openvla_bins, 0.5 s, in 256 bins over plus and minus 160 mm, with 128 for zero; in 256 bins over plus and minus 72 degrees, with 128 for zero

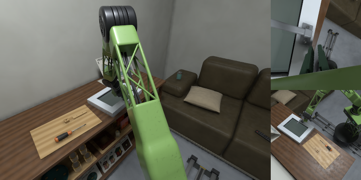R -71 76 1074, 43 62 66, 90 -28 -33, 14. Camera 738, 0 -83 -56

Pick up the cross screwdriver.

147 133 121 80 108 83 34
